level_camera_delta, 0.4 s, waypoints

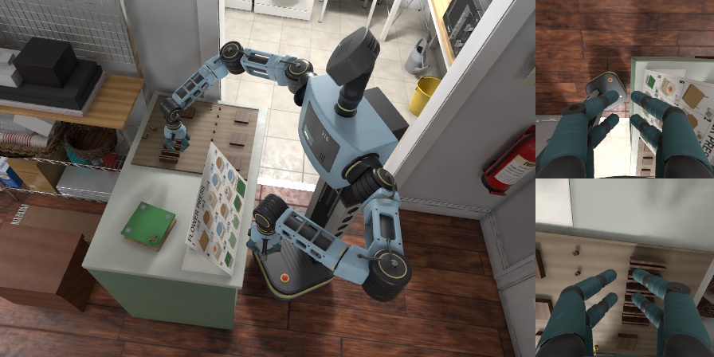R -271 1205 954, 0 100 1, -100 0 -2, 20, tips 19 -18 131, 19 18 131, -19 18 131, -19 -18 131. L 81 996 428, 1 100 2, -99 0 11, 15, tips 18 15 131, 19 -16 131, -19 -15 131, -19 16 131. Base. Camera 2142, 8 83 56, 100 -9 0

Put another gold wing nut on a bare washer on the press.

R500503518498501500499i500499500m500501500r500499500 L500493521499500501501t500500500m500500500r500500500 B468430425
